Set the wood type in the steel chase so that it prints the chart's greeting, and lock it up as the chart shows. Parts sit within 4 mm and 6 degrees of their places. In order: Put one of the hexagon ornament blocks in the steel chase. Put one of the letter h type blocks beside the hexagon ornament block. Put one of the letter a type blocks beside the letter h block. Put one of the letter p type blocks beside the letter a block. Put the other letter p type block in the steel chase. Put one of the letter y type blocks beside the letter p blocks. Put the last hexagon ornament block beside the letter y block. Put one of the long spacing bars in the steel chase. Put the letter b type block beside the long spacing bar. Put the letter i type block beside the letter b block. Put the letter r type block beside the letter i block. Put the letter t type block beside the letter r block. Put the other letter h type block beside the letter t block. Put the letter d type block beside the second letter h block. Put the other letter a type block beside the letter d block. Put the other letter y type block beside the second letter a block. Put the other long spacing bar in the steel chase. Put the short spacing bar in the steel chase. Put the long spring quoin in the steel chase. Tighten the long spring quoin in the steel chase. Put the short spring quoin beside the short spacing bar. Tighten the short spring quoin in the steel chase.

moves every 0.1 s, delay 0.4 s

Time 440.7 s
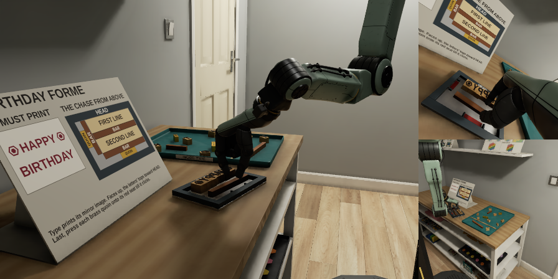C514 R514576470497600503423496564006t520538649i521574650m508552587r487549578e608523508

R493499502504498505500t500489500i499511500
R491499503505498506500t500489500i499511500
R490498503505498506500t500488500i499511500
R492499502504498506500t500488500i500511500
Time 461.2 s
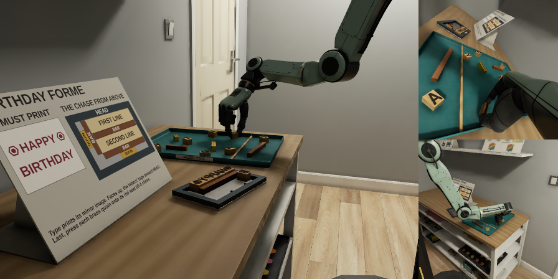C514 R524581594497600498420496440013t519532648i521577649m508553587r487549577e602518553

R493490468500501500500m500500496r500501497
R492496457500502500500
R491498450499503501500m500501497r500501497
R491499447499504501500
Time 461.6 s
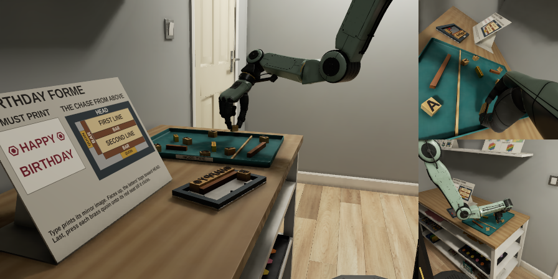C514 R523571592496600497420496440013t520533648i521577650m508553581r487548573e603519550

R492499447499505501500
R493498447499506501500m500500499r500502499
R493499447499508502500
R494499446498510502500
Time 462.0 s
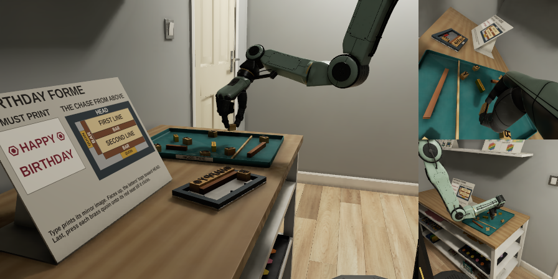C514 R519569572496600498418495443013t520533648i521577650m509553577r487550569e609523538

R496499447498512502500
R497500450498514503500
R498501453499515503500
R500501457499515503500
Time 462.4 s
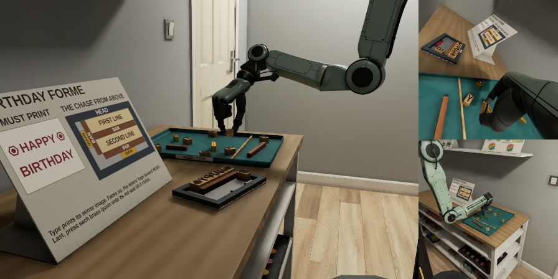C514 R516569548495600497412494452013t520533648i521577650m509554576r487552568e619525528

R501501461499515503500
R501501465499515503500
R502501468499514503500
R502501471499514503500
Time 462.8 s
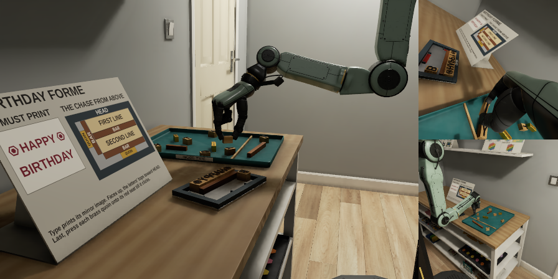C514 R514568526492600498404491472013t520533648i521577650m509554576r487552568e631525523

R503502472499514503500
R503502472499514502500
R503501473499514502500
R504502472500516502500
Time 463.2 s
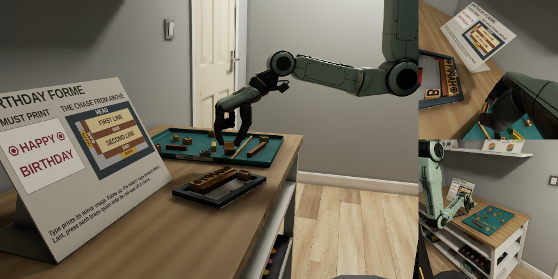C514 R514569512488599499401488492013t520533648i521577650m509554576r487552568e636525525

R506503471500517502500
R506502470500517502500
R506501469501518502500
R506501470501518502500
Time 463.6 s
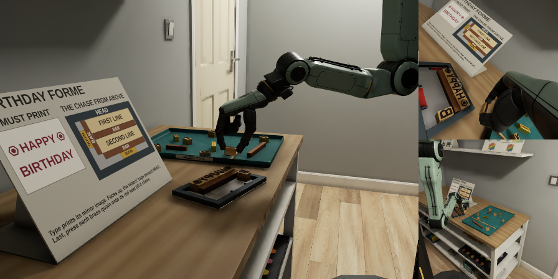C514 R515569500484599502402484514013t520533648i521577650m509554576r487552568e636525527

R507502472501517502500
R506502479501513501500
R503501486500509500500
R501501493500505499500
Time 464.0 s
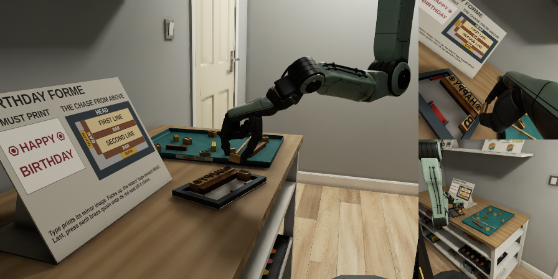C514 R518570487481598508410480540013t520533648i521577650m509554576r487552568e628526525

hold
hold
R500503501499500499500
R500507500499501499500
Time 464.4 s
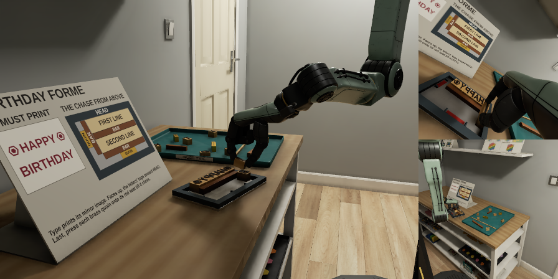C514 R520571478480597513421476557013t520533648i521577650m509554576r487552568e620525517

R499511500500502500500
R499515500
R500515501
R501512501
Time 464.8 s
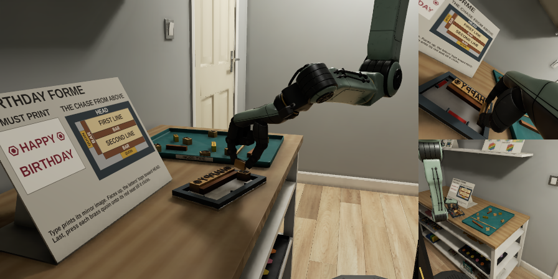C514 R521572477482597513422478558013t520533648i521577650m509554576r487552568e618525516

R501508501
R501504502
hold
hold
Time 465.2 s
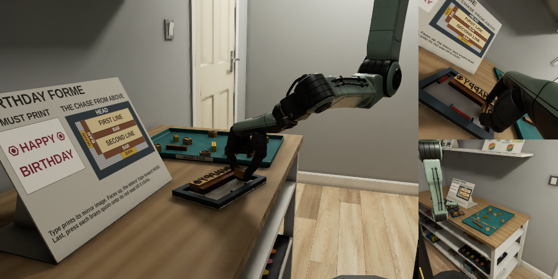C514 R520578477482597513423477559013t520533648i521577650m509554576r487552568e618525515

hold
hold
hold
R501499500
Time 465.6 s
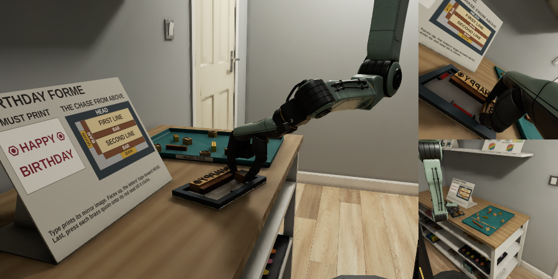C514 R521580478482597513423477559013t520533648i521577650m509554576r487552568e618525516

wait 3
Rt501505499i501496499
Rt500499500i500499500
Ri500501500
Rt500499500
Ri500501500
Rt500499500i500501500
Rt500498500i500502500
Rt500497500
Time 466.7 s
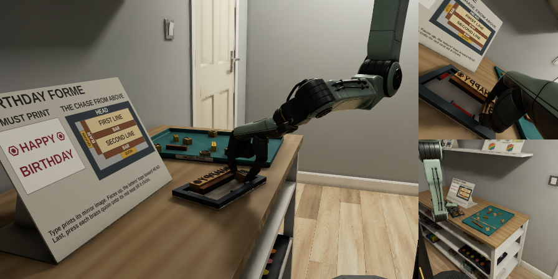C514 R521579478482597513423477559016t520531648i520578650m509554576r487552568e618525516

hold
hold
R500496500t500497500
R500489500
R500483502500501499500t500499500i499501500m500499504r500498503
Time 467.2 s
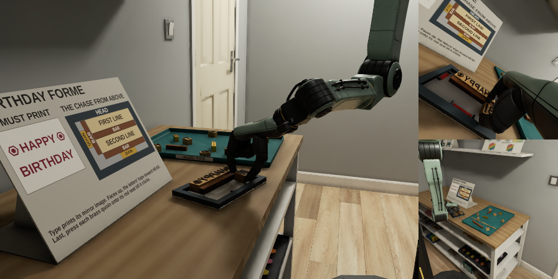C514 R521579478482597513423477559018t520531648i520581650m509554576r487552568e618525516

R499478506t500502501m500498508r500497507
R497481517501500498500m500498509r500497508
R495490531503501497500i500501500m500498505r500498507
R493496543503502496500m499500503r500499505
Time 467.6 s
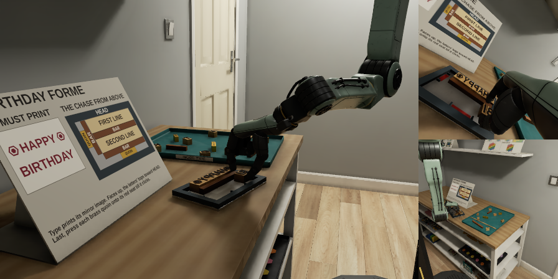C514 R521577478482597513423477559020t519528648i520581650m509554576r487552568e619525516

R492498550503501495500m499500503
R492498552504501495500r500500502
R492499552505501495500m500500503
R492499552504501495500m500501502
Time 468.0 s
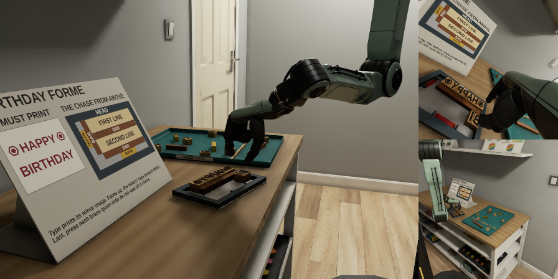C514 R520570486485598515423479560018t520530649i520582650m509551585r487549576e620525518

R491499553504502495500
R491499553505501495500
R492500552505501495500m500501501
R491500553504501495500
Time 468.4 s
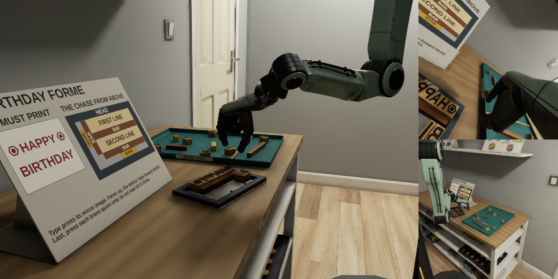C514 R517569509494598520422483560018t520530649i520583650m508551587r487548579e623525522

R491501553504501495500
R491501553505501495500
R491502552505501495500
R491502553505501495500
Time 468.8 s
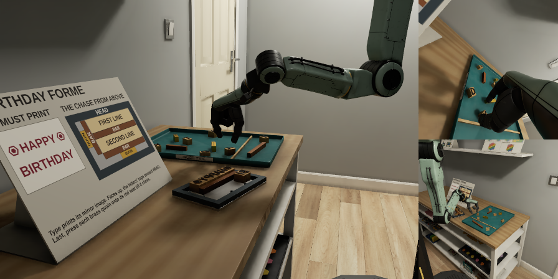C514 R514569533503597525422487561018t520530649i520583650m508552589r487548579e622525523

R491502553505501495500
R491503552504500495500
R491503552504500495500
R491503551505500496500
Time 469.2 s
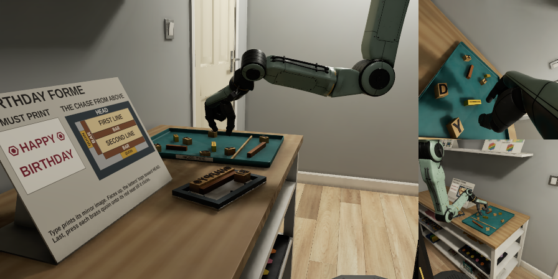C514 R510569556512595530422491561018t520530649i520583650m508552589r487548579e616525524

R491503550505500496500
R493503542504500496500
R495502528502500497500
R497501515502500499500
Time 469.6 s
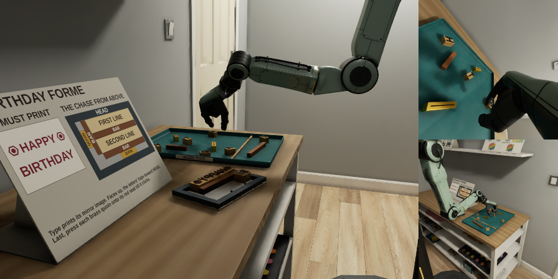C514 R507571583521591535421494561018t520530649i520583650m508552589r487548579e604523530

R499499506
hold
R500500499500500500500
hold
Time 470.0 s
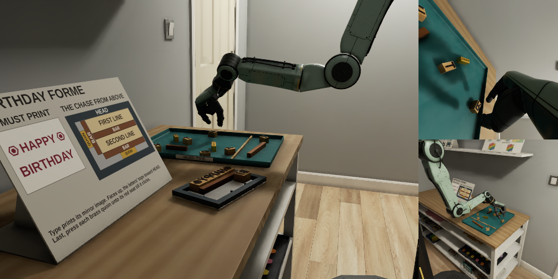C514 R505572600526588539421497562018t520530649i520583650m508552589r487548579e597521534

hold
hold
R499504499t500499500i500501500
R498509499t500497500i500502500
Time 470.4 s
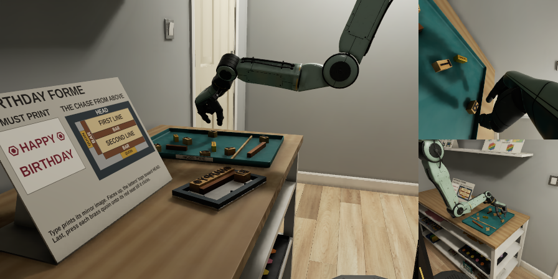C514 R505572600526588539421496562018t520530649i520583650m508552589r487548579e597521534

R497515500500499501500
R498518500
R500516500
R500511500i499500500
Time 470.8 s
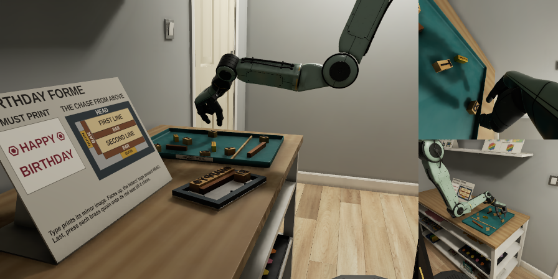C514 R504572600526588539421496562019t520530649i520583650m508552589r487548579e597521534

R500505500
hold
hold
Rt500505500i501496500
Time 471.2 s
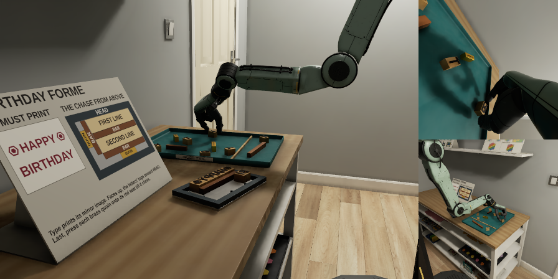C514 R504579600526588540421496561022t519527649i520585650m508552590r487548579e597520534

Rt500506500i501494500
Rt500506500i501494500
Rt500506500i500494500
Rt500505500i500497500
Rt500503499i500496499
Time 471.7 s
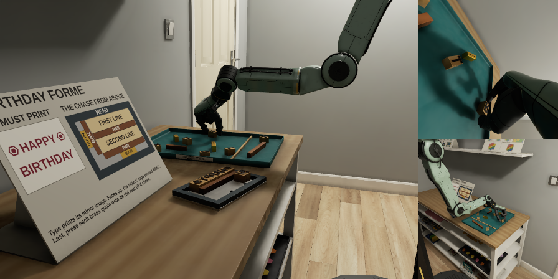C514 R503581600525588540421495561019t520529649i520583650m508552589r487548579e597520534

Rt500507498i501492498m500500497r500501498
Rt501510497i502489497m500500496r500500496
R500497500
R500490500t501511497i501488497m500500496r500500497
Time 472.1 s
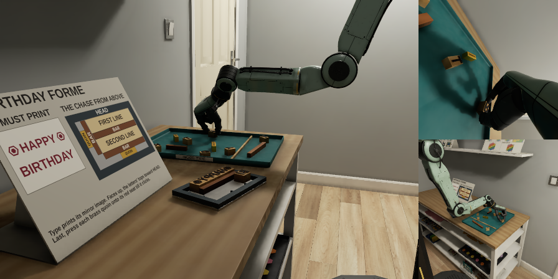C514 R503581600525588540421495561013t519533649i520579651m508552589r487548579e597520534

R500482499m500500496r500500497
R500476497500499499500i501489497m500500496r500500497
R501478492500494499500m500500496r500501497
R503488484500489499500m500500496r500501497
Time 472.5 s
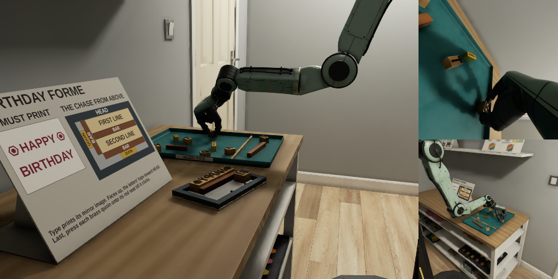C514 R503580600525588540421495561012t519534649i521578650m508552586r487548576e597520534

R505495475499483499500
R506498466499476499500m500500497r500501497
R506499460499472499500
R507499458499471498500m500501498r500501498
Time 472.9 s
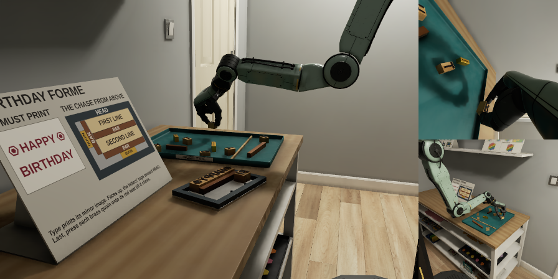C514 R503571598524588541418496557012t519534649i520578650m508553581r487549572e599521534

R507499458500470498500
R507500458500470498500m500501499r500501499
R507500458499470498500
R507499459499469498500
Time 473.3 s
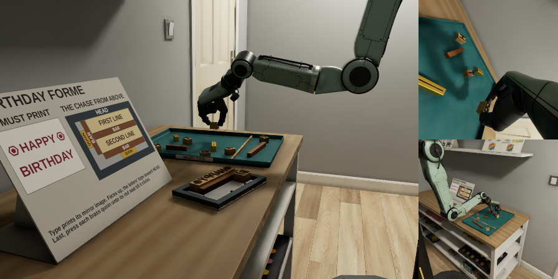C514 R505569582508588546402498521012t519534649i520578650m508553577r487550569e615525528

R507500459499470498500
R507501459499470498500
R506500459500470498500
R506500460500470498500
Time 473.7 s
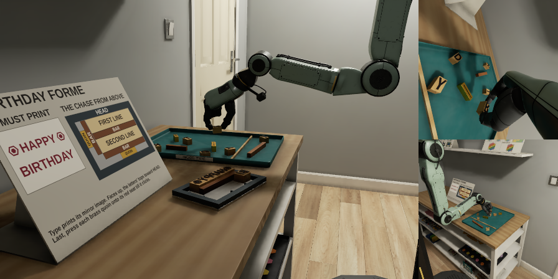C514 R508569563489588547403502475013t519534649i520578650m508554576r487551568e625526525

R506501460500470499500
R506501460500469499500
R506501460500469498500
R505501460500470498500
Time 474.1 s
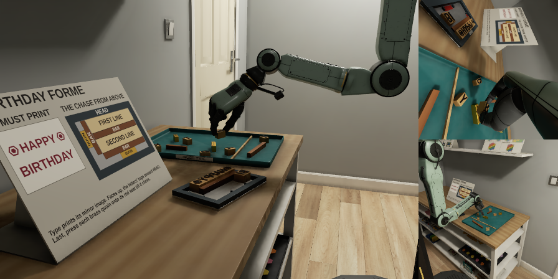C514 R510569544472588539425505435013t519534649i520578650m508554576r487551568e628526524

R505502460501470499500
R506503460501469499500
R505502461501470499500
R505502461501470499500
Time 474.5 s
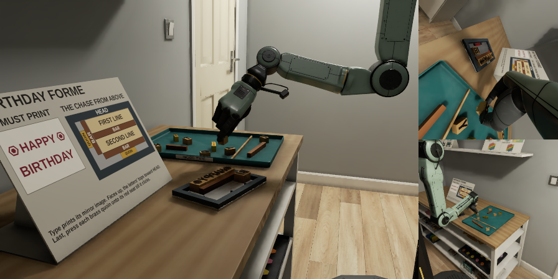C514 R512569526458588524462507408013t519534649i520578650m508554576r487551568e626526524

R504502461501469499500
R504503461501469499500
R504503461501470499500
R504502460501470500500
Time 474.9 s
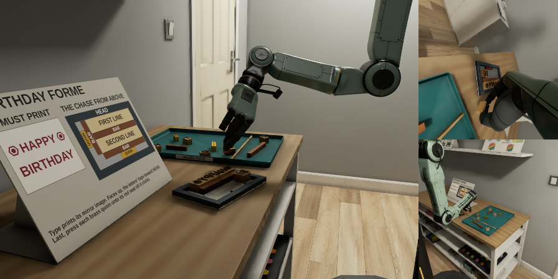C514 R514570509452587508502510401013t519534649i520578650m508554576r487551568e621525525

R503502463500472500500
R502502467500475500500
R502502474500480500500
R502501484500487500500
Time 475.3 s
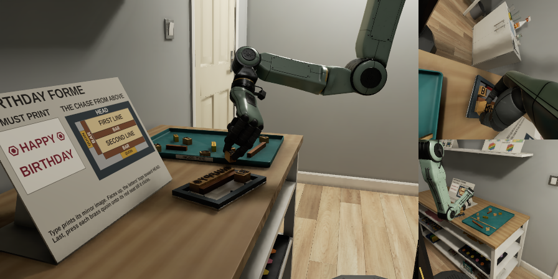C514 R516571489454587485551513415013t519534649i520578650m508554576r487551568e607524523

R501500492500493500500
hold
hold
hold
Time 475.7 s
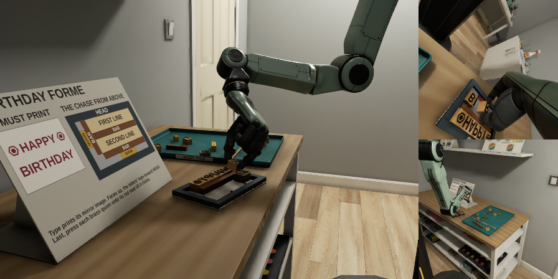C514 R517572476460587472576514436013t519534649i520578650m508554576r487551568e599522520

hold
R499502499
R499505499500501500500
R499509500
R499513500500502500500
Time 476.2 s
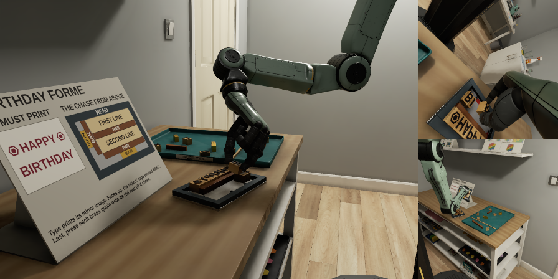C514 R518572473462587470579514441013t519534649i520578650m508554576r487551568e597521519

R499513500
R501512500
R502508502
R503504504
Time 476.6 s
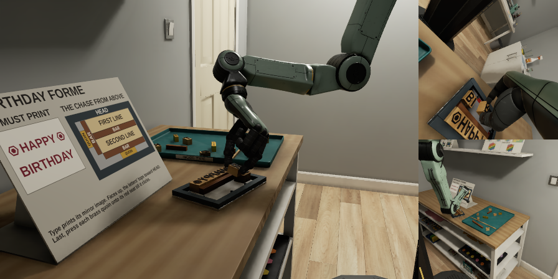C514 R517575473461587470579514440013t519534649i520578650m508554576r487551568e597521519

R503502505
R504501505
hold
R501500501
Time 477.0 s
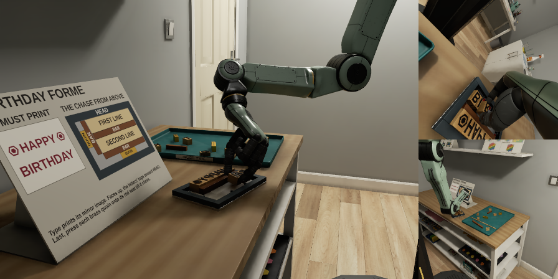C514 R517579474461587471578514439013t519534649i520578650m508554576r487551568e598521520

hold
hold
hold
Rt501506499i501495499
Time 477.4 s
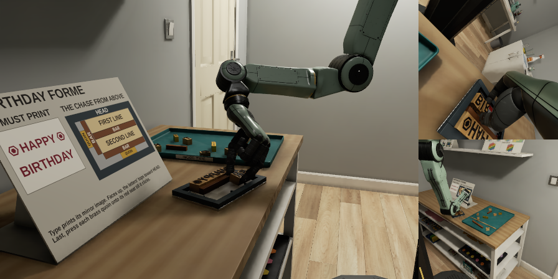C514 R519580475461587471578514439013t519534649i520578650m508554576r487551568e599522520

Rt500501500i500499500
Rt500499500i500501500
hold
Rt500499500i500501500
Ri499502500
Rt500497500i499504500
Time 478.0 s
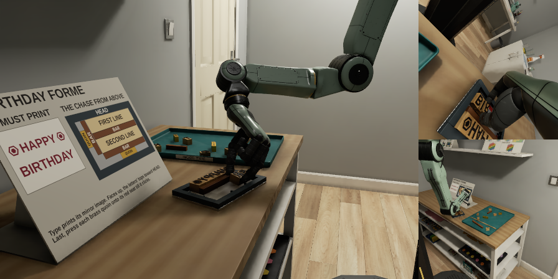C514 R519580475461587471578514439014t519533649i520578650m508554576r487551568e599522520

Ri499505500
Ri499505500
Ri499505500
R500497500
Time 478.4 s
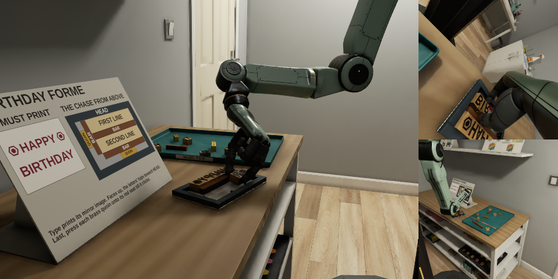C514 R519580475461587471578514439017t519531649i520579650m508554576r487551568e599522520

R500490500
R499483501t500501500i500499500m500499504r500499504
R499478502500502499500m500500507r500499506
R498481506501507499500m500500507r500499506
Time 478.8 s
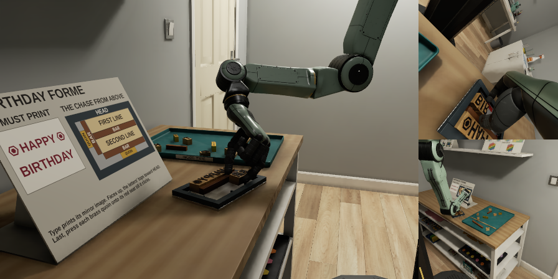C514 R519579475461587471578514439021t519529649i520583650m508554576r487551568e599522520

R496490511501513498500t501500500i500499500m500500504r500499506
R494496517501519497500m500500503r500499506
R491498523501525497500m500500503r500499505
R490498527501528496500r500499503
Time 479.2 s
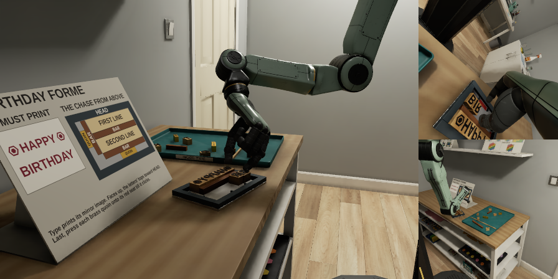C514 R518571477460588473575514435020t519530649i520584650m508553582r487550573e600522520

R489498528501529496500m500500503
R488499528501530496500
R488499528500530496500m499500503
R488498528499529496500
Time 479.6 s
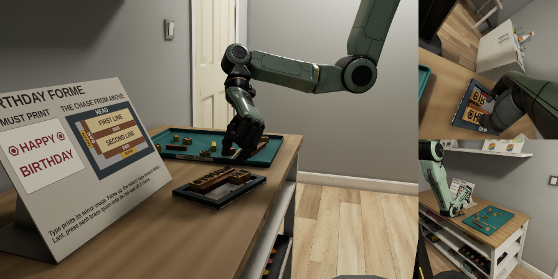C514 R514570487459590489548512413020t520529649i520583650m508553585r487549579e604523523

R489499528499529496500m500500502
R489499528499529497500
R488499529499530497500m500500501
R487499530498530497500
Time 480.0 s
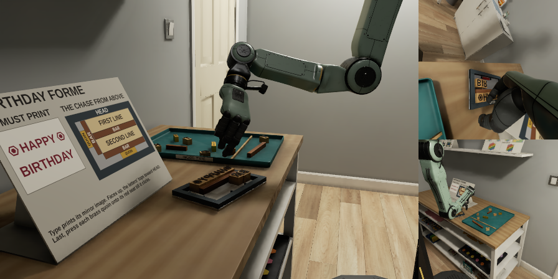C514 R509569501465593507505509401019t520529649i520583650m508553588r487548580e608524525

R487500529497529497500
R487500530497529498500
R488500530498529498500
R488500531497530499500
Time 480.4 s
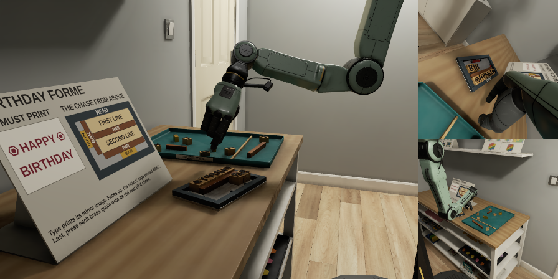C514 R505569514477596518460507409019t520529649i520583650m508553589r487548580e610524526

R488500531497530499500
R488500531497529499500
R487501531497529500500
R488501531496530501500
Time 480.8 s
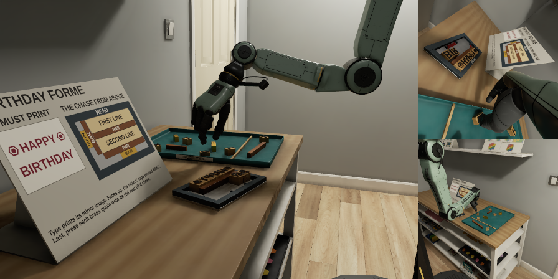C514 R500569526488597520428505431019t520529649i520583650m508553590r487548580e610524527

R489501532496530501500
R489501532497529502500
R488502532497529502500
R489502531497529502500
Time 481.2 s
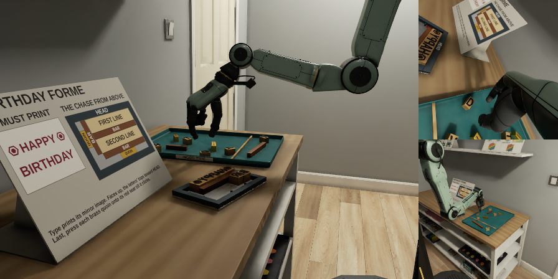C514 R495569542499599516403502476019t520529649i520583650m508553590r487548580e607524528

R489502532498530503500
R489502532498530503500
R490502531498529503500
R491502529499527504500
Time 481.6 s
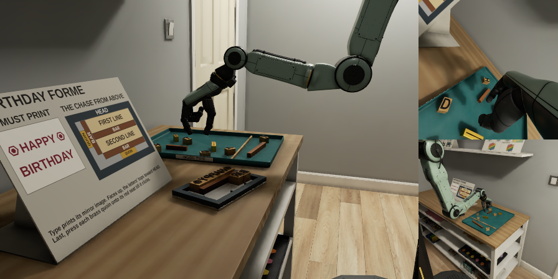C514 R491570554502600510401500516019t520529649i520583650m508553590r487548580e604523529

R492502526499525503500
R494501520500519502500
R495500513501512502500
R498501506501507501500
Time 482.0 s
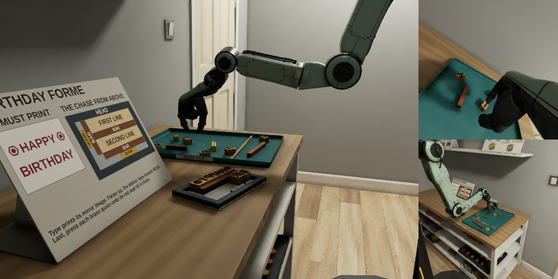C514 R486571568500600504418498558019t520529649i520583650m508553590r487548580e598521531

hold
hold
R497504498t500498500i500502500
R495508496
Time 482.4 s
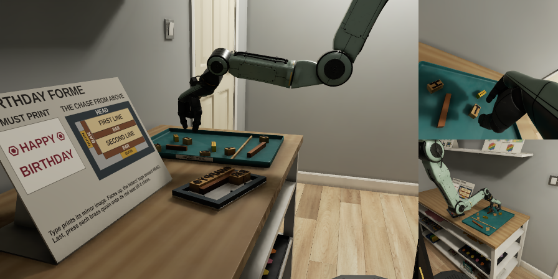C514 R484571576497600504436496577019t520529649i520583650m508553590r487548580e591519533

R495514495
R496519496499500500500
R498517498
R499512499
